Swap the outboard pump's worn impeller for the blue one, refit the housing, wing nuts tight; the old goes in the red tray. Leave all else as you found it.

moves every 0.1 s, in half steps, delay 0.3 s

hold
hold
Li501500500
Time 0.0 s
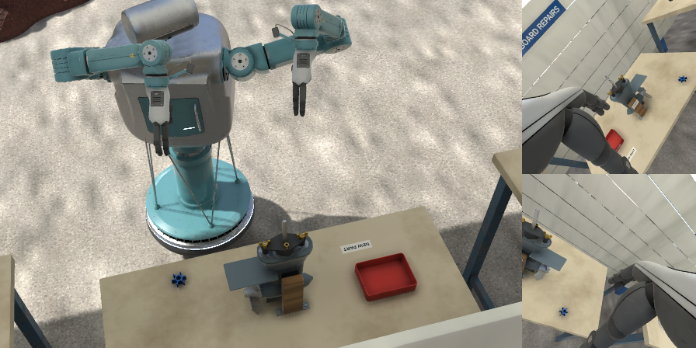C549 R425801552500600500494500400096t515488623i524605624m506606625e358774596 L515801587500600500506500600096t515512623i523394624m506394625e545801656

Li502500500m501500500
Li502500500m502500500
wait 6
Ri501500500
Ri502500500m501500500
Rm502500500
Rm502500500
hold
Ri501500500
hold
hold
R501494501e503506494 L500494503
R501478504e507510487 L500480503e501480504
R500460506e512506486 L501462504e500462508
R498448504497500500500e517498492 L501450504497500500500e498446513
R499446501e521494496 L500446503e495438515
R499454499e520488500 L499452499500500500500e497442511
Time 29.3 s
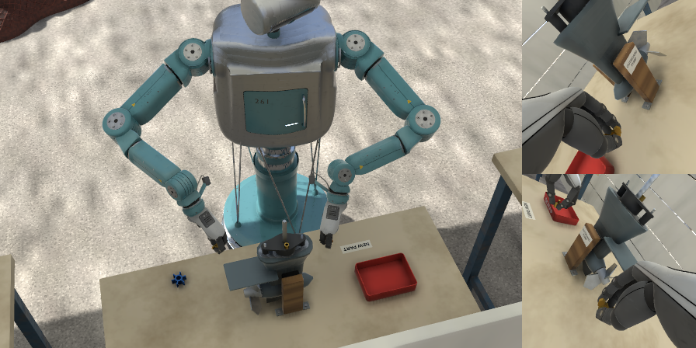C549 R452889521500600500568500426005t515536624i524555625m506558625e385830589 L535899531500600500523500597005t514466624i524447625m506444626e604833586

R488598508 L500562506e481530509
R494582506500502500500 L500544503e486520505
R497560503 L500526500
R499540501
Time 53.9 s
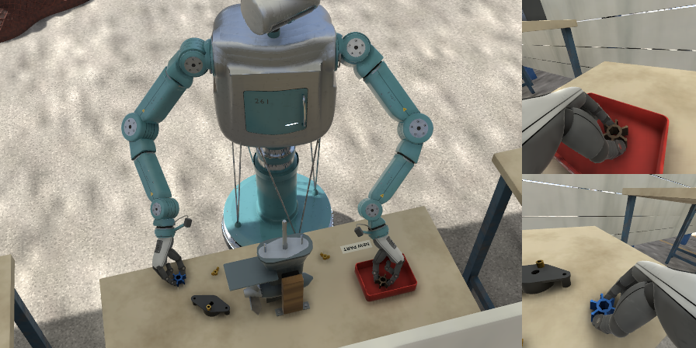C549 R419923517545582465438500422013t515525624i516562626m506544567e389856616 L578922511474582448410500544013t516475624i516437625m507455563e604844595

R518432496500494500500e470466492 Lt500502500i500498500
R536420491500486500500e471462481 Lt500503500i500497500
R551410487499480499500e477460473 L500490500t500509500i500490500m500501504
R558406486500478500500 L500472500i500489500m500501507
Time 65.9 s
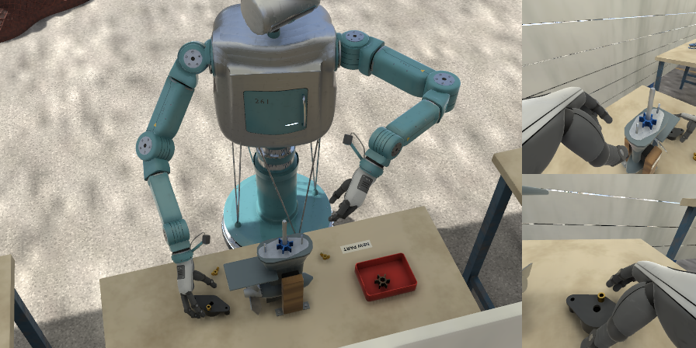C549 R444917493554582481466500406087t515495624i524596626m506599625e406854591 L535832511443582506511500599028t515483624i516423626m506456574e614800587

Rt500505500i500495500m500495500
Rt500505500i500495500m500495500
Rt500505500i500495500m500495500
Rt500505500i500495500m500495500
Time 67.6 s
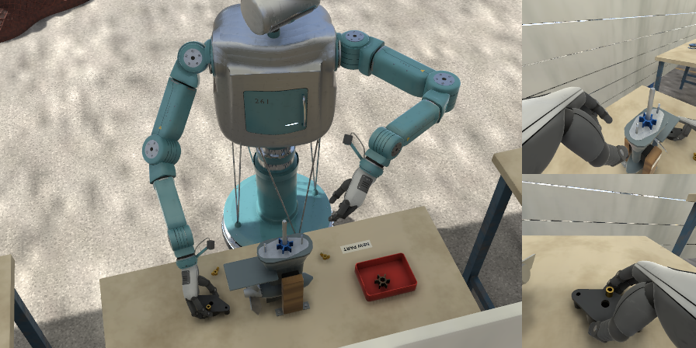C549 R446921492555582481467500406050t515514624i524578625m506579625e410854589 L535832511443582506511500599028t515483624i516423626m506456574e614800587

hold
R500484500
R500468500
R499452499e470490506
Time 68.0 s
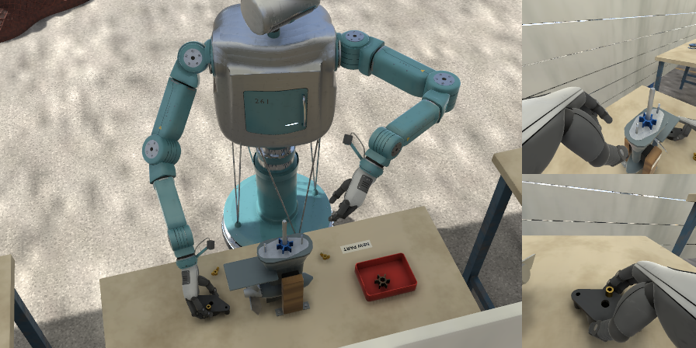C549 R446921492555582481467500406050t515514624i524578625m506579625e410854589 L535832511443582506511500599028t515483624i516423626m506456574e614800587

R497444500500498500500e466484505
R490426496500496500500e459472500
R483412494500492500500
R479400492500490500500
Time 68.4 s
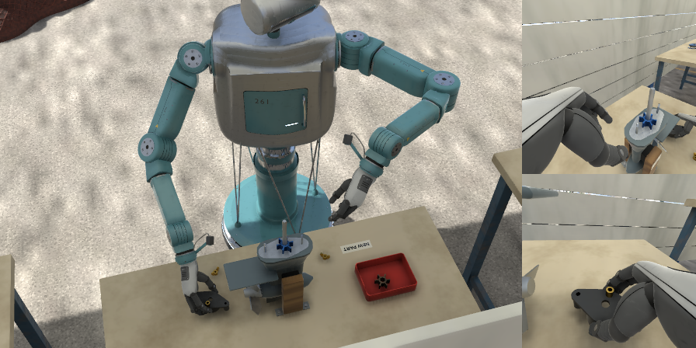C549 R446913492554582481467500405050t515514624i524578625m506579625e405853590 L535832511443582506511500599028t515483624i516423626m506456574e614800587

R476396492500488500500
R475392491500488500500
R473392489500488500500
R473394489500488500500
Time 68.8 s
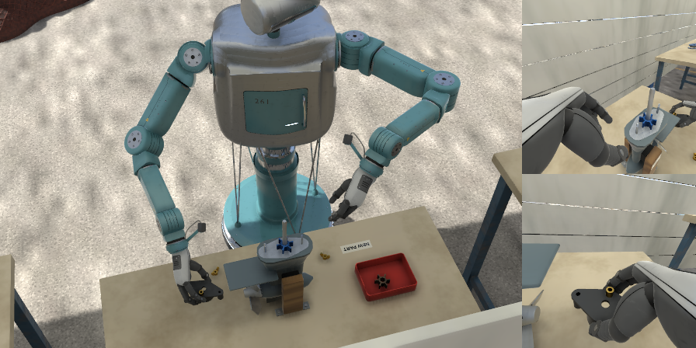C549 R442893491555582485473500404050t515514624i524578625m506579625e395844589 L535832511443582506511500599028t515483624i516423626m506456574e614800587

R475394491500488500500
R475394491501488499500
R478394491501488499500
R486392491500488500500
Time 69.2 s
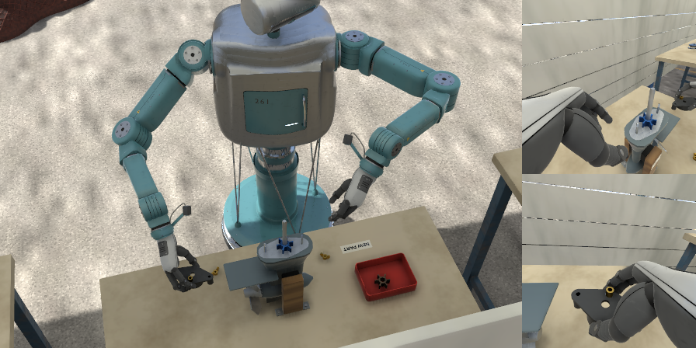C549 R437874489556582489480500402050t515514624i524578625m506579625e390837588 L535832511443582506511500599028t515483624i516423626m506456574e614800587

R499392496500488500500e498450477
R516394499500486500500
R531398501500484500500
R555410506500484500500t505539488m499480494
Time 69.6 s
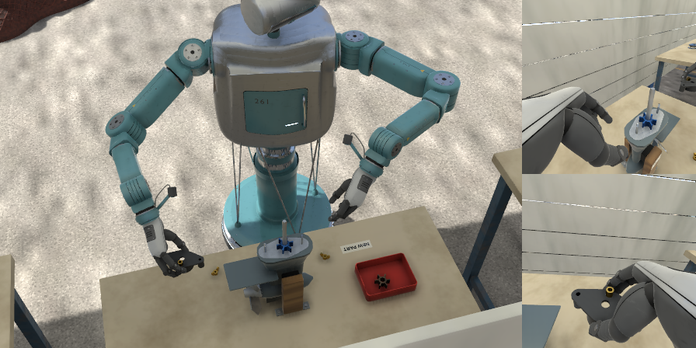C549 R434849488557582495490500400050t515514624i524578625m507579625e388825583 L535832511443582506511500599028t515483624i516423626m506456574e614800587

R572422509500484500500
R587440513500486500500
R596454516499486499500
R601470519499486499500
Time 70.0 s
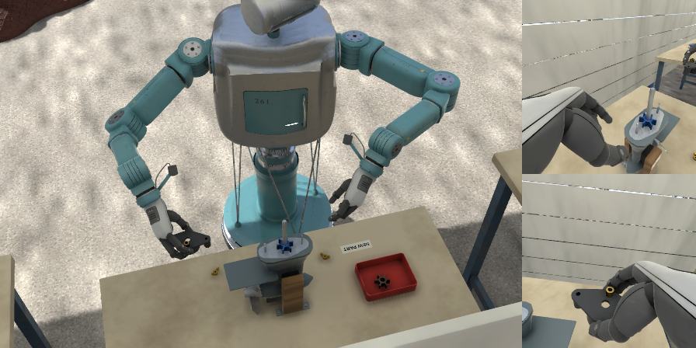C549 R442831489557582500500500400050t515514624i524578625m506579625e391819578 L535832511443582506511500599028t515483624i516423626m506456574e614800587

R604478520500488500500e540488473
R606482518500490500500e545486471
R606482518500490500500
R607484520500488500500
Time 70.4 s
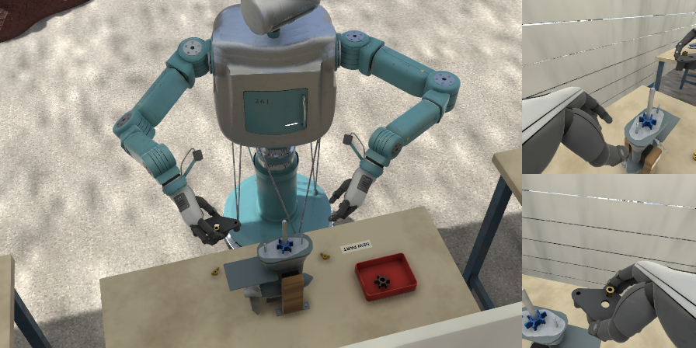C549 R465822493557582506511500401050t516514624i524578625m506579625e400815571 L535832511443582506511500599028t515483624i516423626m506456574e614800587

R606484521500488500500
R603484521500490497500
R594490518499490499500
R566508512
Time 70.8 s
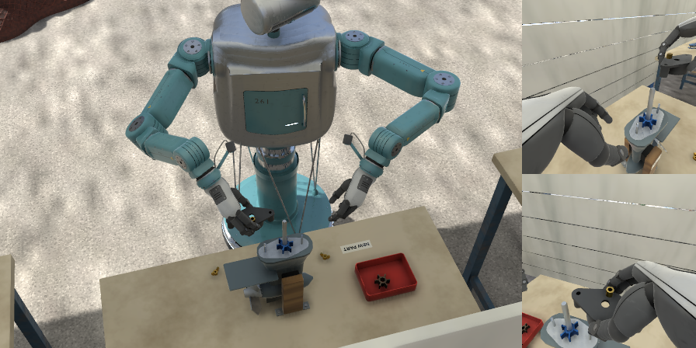C549 R484819497556582510518500402050t516514624i524578625m506579625e408813566 L535832511443582506511500599028t515483624i516423626m506456574e614800587

R532524505500496500500
R507522502t502539488
hold
R500500500
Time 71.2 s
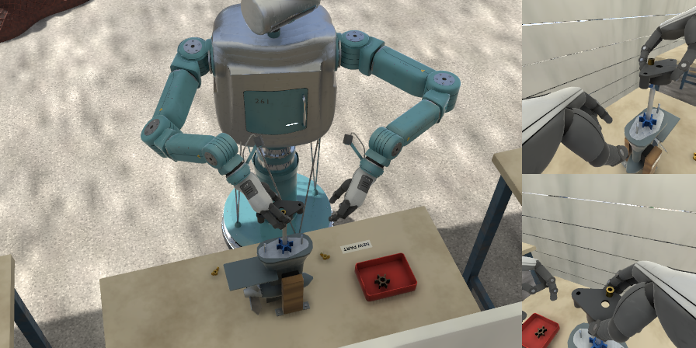C549 R501819500556582513524500403050t516514624i524578625m506579625e420812562 L535832511443582506511500599028t515483624i516423626m506456574e614800587

hold
hold
Lt500501500i500498500
Lt500507501i501491501m500499511
Lt500517501i504485501m499491531
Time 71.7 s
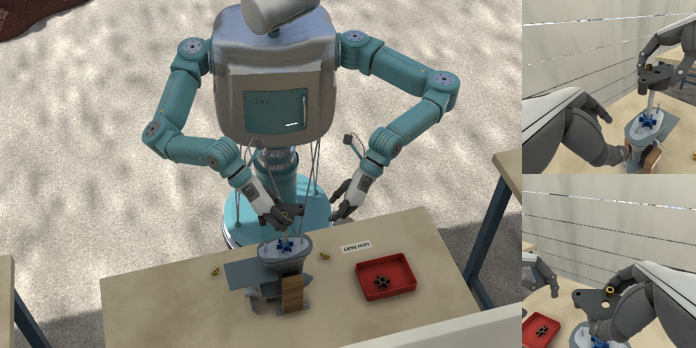C549 R501821500556582514524500403050t515514624i524578625m506579625e420813562 L535832511443582506511500599028t515483624i516423626m506456574e614800587

Lt500524499i505477499m499463546
Lt500522498i506480498m501441538
Li505487498m501454519
Lm501473503
Lm501488499
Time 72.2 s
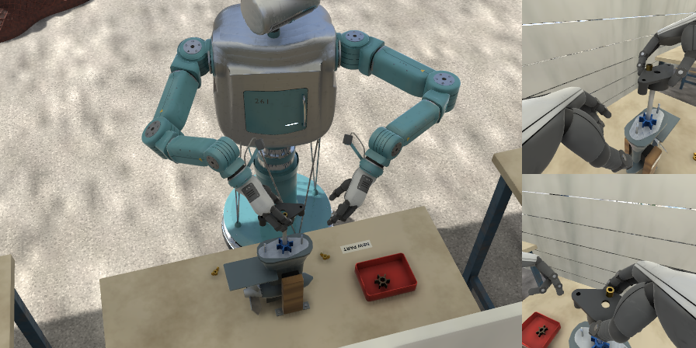C549 R501821500556582514524500403050t515514624i524578625m506579625e420813562 L535832511443582506511500599068t515502625i520403626m505436616e614800587

hold
hold
R503508500501504504500 L500526508500502494500t500495501i500506501m500507500
R508516500503506506500 L498556518499502487500t500490501i500511501m500512500e503506503
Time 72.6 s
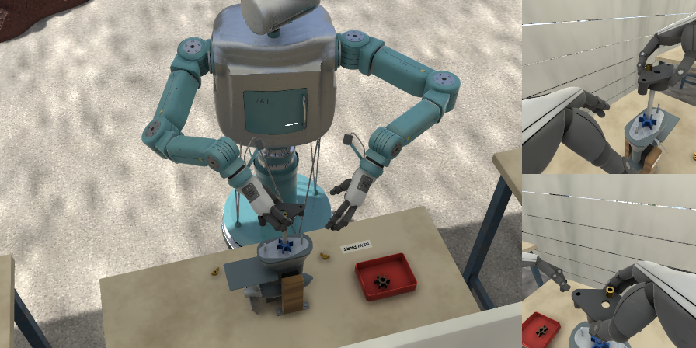C549 R501821500556582514524500403050t515514624i524578625m506579625e420813562 L535832511443582506511500599096t515512623i524394624m506396625e614800587

R508526500501504504500 L497586525498504483500t500485501i500512500m500512500e503514503
R503534500 L496600528496504479500t500487500m500512500e501522501
R499538499 L496608531496504476500t500488500i500508499m500512500e497530497
R500540500e491516505 L496608531496504476500t500488500i500511500m500512500e493534496
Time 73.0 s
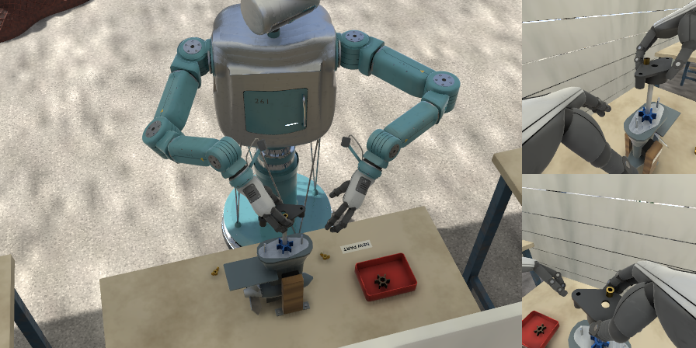C549 R502823500554583513522501402050t515514624i524578625m506579625e421814562 L535840514448585506512500599086t515505624i523404627m507403625e614801587

R501546501 L498608532495504477500t500489500i500513500m500511500e492538494
R499556501 L496608534495504477500t500496500i500505500m500505500e487542493
R499560501 L495610532496504476500t500497500i500505500m500504500e483546491
R500552500 L495608530496504476500t500501500i500501500m500501500e480548491
